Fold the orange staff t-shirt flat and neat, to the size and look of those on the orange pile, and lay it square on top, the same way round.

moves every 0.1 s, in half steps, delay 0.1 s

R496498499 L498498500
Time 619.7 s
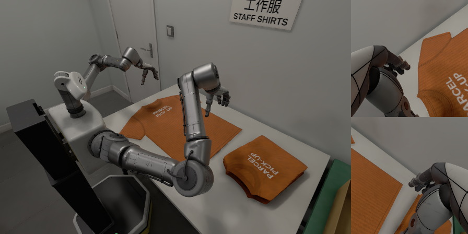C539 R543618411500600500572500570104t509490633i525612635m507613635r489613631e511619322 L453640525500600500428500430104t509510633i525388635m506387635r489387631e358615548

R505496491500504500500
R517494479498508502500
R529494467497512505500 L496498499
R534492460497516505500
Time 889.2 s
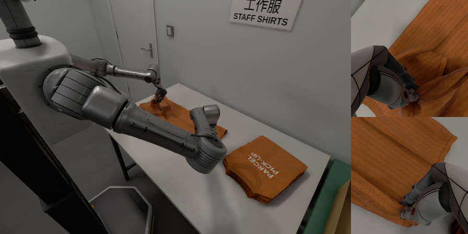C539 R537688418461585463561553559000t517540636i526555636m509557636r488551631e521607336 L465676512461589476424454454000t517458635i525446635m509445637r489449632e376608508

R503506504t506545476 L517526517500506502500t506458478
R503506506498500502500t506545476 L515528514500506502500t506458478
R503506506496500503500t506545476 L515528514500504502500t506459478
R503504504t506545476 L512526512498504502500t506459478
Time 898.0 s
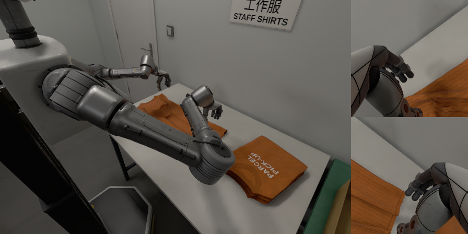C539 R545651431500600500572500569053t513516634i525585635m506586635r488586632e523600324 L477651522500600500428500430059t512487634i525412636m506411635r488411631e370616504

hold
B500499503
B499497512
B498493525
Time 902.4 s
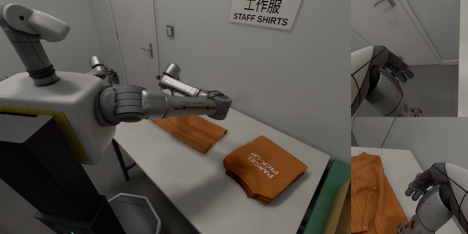C539 R494651499500600500516500599053t513516634i525585635m506586635r488586632e545611403 L386651532500600500484500401059t512487634i525412636m506411635r488411631e311630461

Re502522512 Le507522515
Re502520512 Le507522515
Re502520512 Le507522515
Re502522512 Le507520515
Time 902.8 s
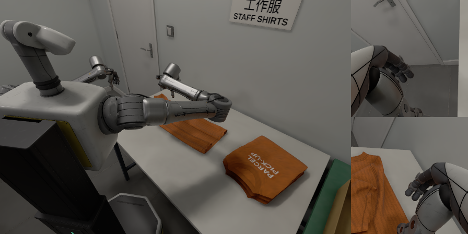C539 R494651500500600500516500599053t513516634i525585635m506586635r488586632e546615405 L386651532500600500484500401059t512487634i525412636m506411635r488411631e311634463

Re500522512 Le507520515
Re500522512 Le507520515
Re500522512 Le507522515
Re500524512 Le509522515
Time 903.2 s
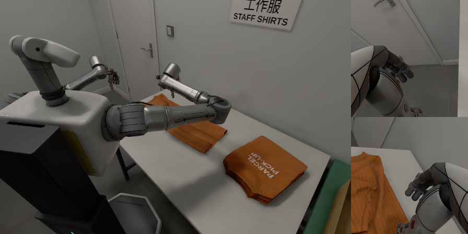C539 R494651500500600500516500599053t513516634i525585635m506586635r488586632e546619406 L386651532500600500484500401059t512487634i525412636m506411635r488411631e312639466

Re498522513 Le509520515
Re498522513 Le508518513
Re498520511 Le508518513
Re498522511 Le508518513
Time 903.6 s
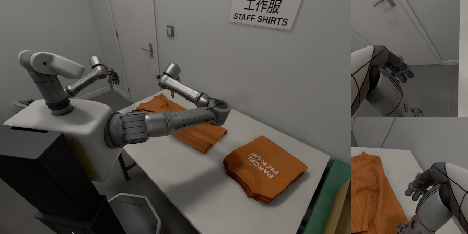C539 R494651500500600500516500599053t513516634i525585635m506586635r488586632e547623408 L386651532500600500484500401059t512487634i525412636m506411635r488411631e313643469

Re498522511 L498500498e508518513
R500500498e498522511 Le508518513
Re498522511 Le508518513
Re496520511 Le508514511
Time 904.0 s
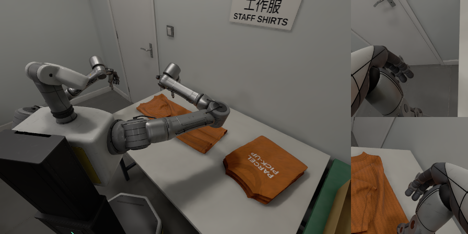C539 R494651499500600500516500599053t513516634i525585635m506586635r488586632e547627409 L386651532500600500484500401059t512487634i525412636m506411635r488411631e314647471

Re496516511 L500498498e507512507
Re495512509 Le507510505
Re497512509 Le507510505
Re497512509 Le505508505
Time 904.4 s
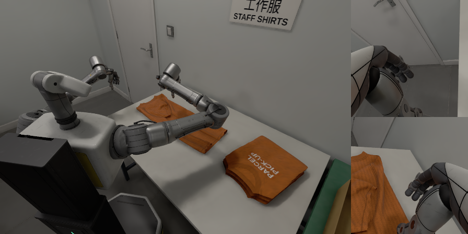C539 R495651499500600500516500599053t513516634i525585635m506586635r488586632e546630411 L386651532500600500484500401059t512487634i525412636m506411635r488411631e315649473

hold
Re497508507 Le503504504
hold
hold
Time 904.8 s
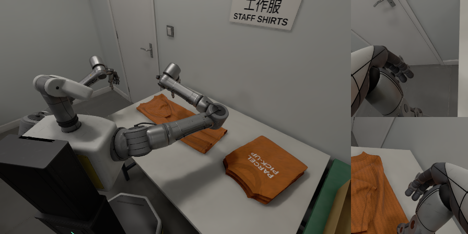C539 R495651500500600500516500599053t513516634i525585635m506586635r488586632e546631411 L386651532500600500484500401059t512487634i525412636m506411635r488411631e316650474

hold
hold
R490500514500496500500r500499500 L511500494500496500500t500499500m500501500r500501500e505490503
R483502531500490500500r500497500 L525502490500490500500t501495500i500504500m500504500r500504500e508474509
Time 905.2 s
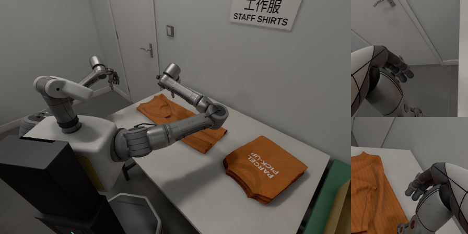C539 R495651499500600500516500599053t513516634i525585635m506586635r488586632e546632411 L386651532500600500484500401059t512487634i525412636m506411635r488411631e316650474

R479504544500486500500t501510499i500495500m500497500 L536502488500486500500m500505500r500505500e512466512
R478504550502484500500t500501500i500499500m500499500 L538504485500484500500t501495500i500505500m500505500r500505500e518468513
R475502553502484500500t500504500i500498500m500499500 L542504483502484500500t500496500m500501500e522470512
R473504555502482500500t501516498i500490499m500494499 L544506482502482500500t501484498i499510499m500504499e527466514
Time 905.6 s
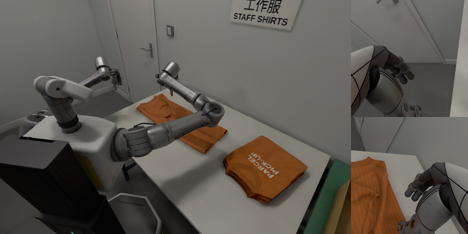C539 R491652508500600500508500600046t514521633i525583635m506584635r488583632e542633418 L392652530499600500493500400050t513482634i525416636m506416635r488415631e318644476

R471506558502480500500t500500501i500499500m500498500 L546506484500480500500t500499500i500501499m500501500r500501500e535468514
R472510560502478500500t499496500 L548508484500480498500i500499500e539470514
R472510562502478500500 L550510481500478498500e543470513
R472512562502476500500 L548512482500476500500e547468512
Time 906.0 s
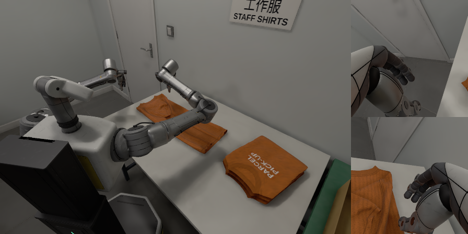C539 R485653520500600500493500600041t514524634i525580635m506581635r488583632e536634427 L402653527500600501507501400042t514477634i524419635m506418635r488417631e324638479

R472516560502476500500t500499500 L548514482500476500500e553472511
R472518560502474502500 L546516482500476500500e552472509
R471520558502474502500 L544520484502474500500e552474507
R473520553502474500500 L542522485502474500500e552474505
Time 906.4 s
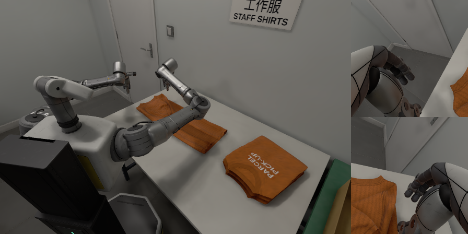C539 R480657533500600500476500597047t513519634i525582635m506582635r488583632e528635436 L412657524500600500524501403046t514480634i525418636m506418635r489417631e334631481

R474524549502474500500 L540524485500474500500e556474505
R476522547504474499500 L536524486500474500500e553474503
R477528543502474500500 L532526486500474500500e551478501
R478526538502474500500 L528526487500476500500e547482500
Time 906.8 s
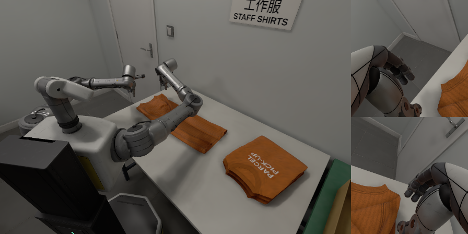C539 R475662544500600500458500591046t513519634i525582635m506582635r488583632e519636443 L421662521499600501542501409046t514480634i525418636m506418635r488417631e345626482

R481528532502476502500 L523528490502476500500
R482530527502476500500 L521530490502476500500
R484530525502478500500 L519530493500476500500
R485528521502478500500 L515528493500478500500
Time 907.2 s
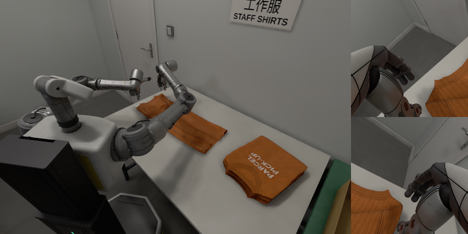C539 R471668552499600500443499582046t513519634i525582635m506582635r488583632e510636449 L426668520499600501557502418046t514480634i525418636m506418635r489417631e354625482

R489528516502480500500 L511530494500480500500
R490526512502482500500 L509528492500484500500
R490524510e470500513 L507524495502490500500e522414496
R491524506e472506515 L505522495e515410495
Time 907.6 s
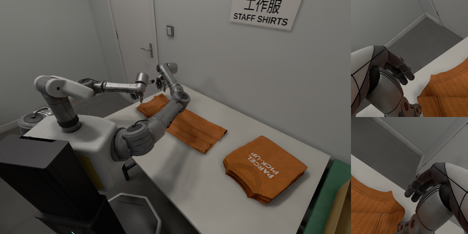C539 R469675556499600501431499572046t513519634i525582635m506582635r488583632e502637453 L429675519498600501569502427046t514480634i525418636m506418635r489417631e361629481

R494520503 L500516498e510454496
R492518501500500500500 L501518496498500498500e508498499
R494512501 L500512500e508500499
Le506500499
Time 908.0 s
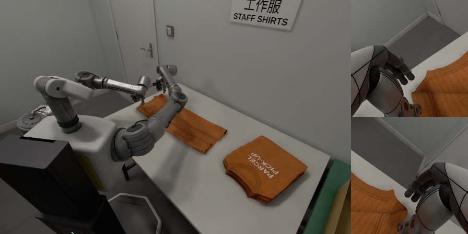C539 R468679557499600501430498572046t513519634i525582635m506582635r488583632e499638454 L431679518498600501570502429046t514480634i525418636m506418635r489417631e363617480

hold
hold
hold
hold
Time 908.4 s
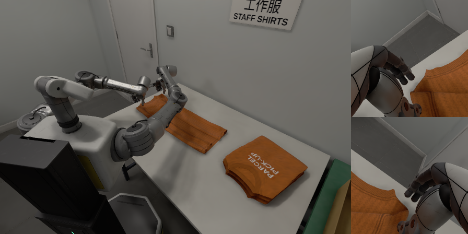C539 R468680558499600501430498572046t513519634i525582635m506582635r488583632e499639454 L431680518499600501570502429046t514480634i525418636m506418635r489417631e363616480

hold
R495496497
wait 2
R497498496
hold
R499500494 L497502496
R501502492 L499506496e508498499
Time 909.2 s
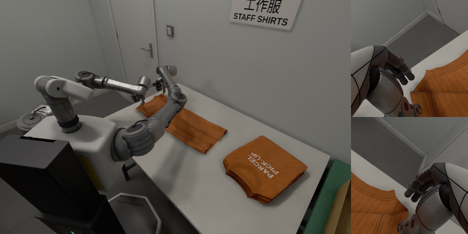C539 R467680558499600501430498572046t513519634i525582635m506582635r488583632e499639454 L431680518499600501570502429046t514480634i525418636m506418635r489417631e363616480

R502506489 L499510496e506490497
R502512489 L502512498e510488496
R502516487 L499516496e510500498
R502516489 L499518496e504508499
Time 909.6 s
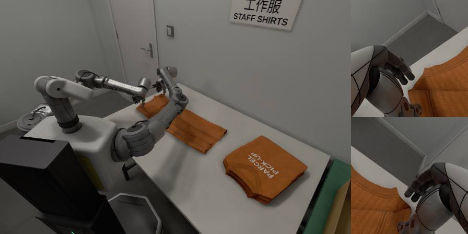C539 R468682556499600501430498572046t513519634i525582635m506582635r488583632e501640453 L431683518499600501570502429046t514480634i525418636m506418635r489417631e364614480

R502520489 L499522496
R500524490 L500522498
R501526492 L500524498
R501524494 L498522498
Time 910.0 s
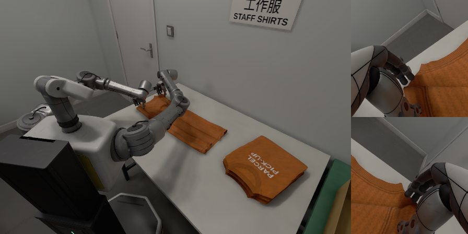C539 R469687555499600501430498571046t513519634i525582635m506582635r488583632e503643452 L432687518499600501570502429046t514480634i525418636m506418635r489417631e365616480

R499522496 L498520498
R497518496 L498518498
R497512496 L499512496
hold
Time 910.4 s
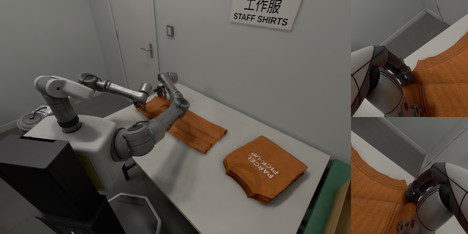C539 R469692554499600501430498572046t513519634i525582635m506582635r488583632e503646451 L432692518499600501570502429046t514480634i525418636m506418635r489417631e366619480

hold
L498498498
hold
L498500498
R497500496 L498502498
R497502496 L498504498
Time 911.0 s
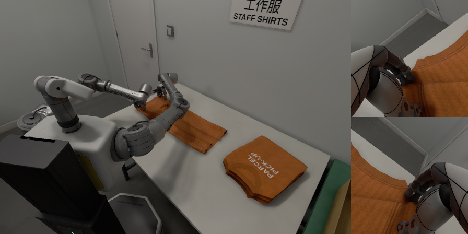C539 R469692554499600501430498572046t513519634i525582635m506582635r488583632e503647451 L432692518499600501570502429046t514480634i525418636m506418635r489417631e366620480

R497502496 L498506498
R498502498 L498506498
L498506498
R497500496 L498504498
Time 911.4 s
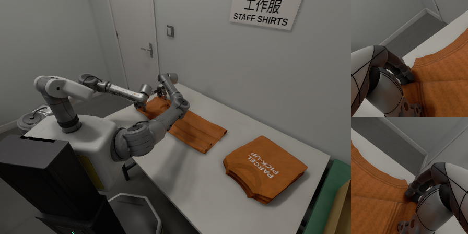C539 R469693554499600501430498572046t513519634i525582635m506582635r488583632e502647451 L432694518499600501570502429046t514480634i525418636m506418635r489417631e366621480

R497500496 L498506498
R497502496 L498506498
R498502498 L498508498
R498502498
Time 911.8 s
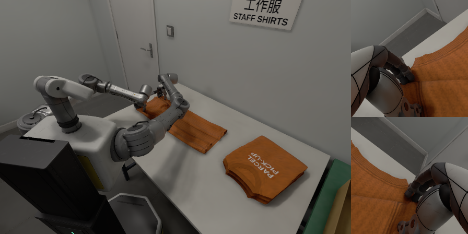C539 R469693554499600501430498572046t513519634i525582635m506582635r488583632e502647451 L432694518499600501570502429046t514480634i525418636m506418635r489417631e366621480

R498502498t500500501 L498506498500502500500
Lt500501501
hold
R498502498
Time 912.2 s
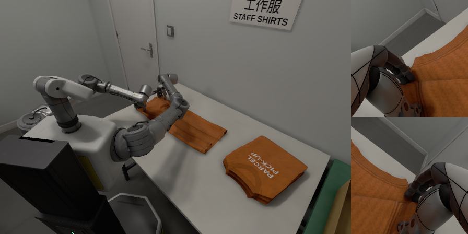C539 R469694554499600501430499572046t513519635i525582635m506582635r488583632e502647451 L432695518499600501569501428046t514480634i525418636m506418635r488417631e366622480

R498504498
Lt500502500
Rt500500499
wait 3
R499502496500500498500
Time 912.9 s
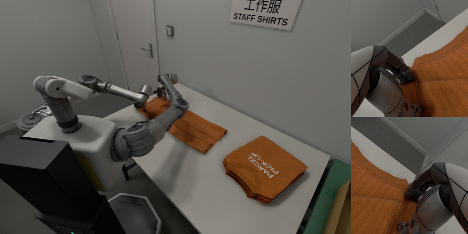C539 R469694554499600501430499571047t513519634i525582635m506582635r488583632e502647451 L432695518499600501569501428046t514480634i525418636m506418635r488417631e366622480

R498502498497500496500 Lr501499500
R498502498495500497500 Lm500500501
R498502498495500497500
R498502498495500497500 L498506498t500502501
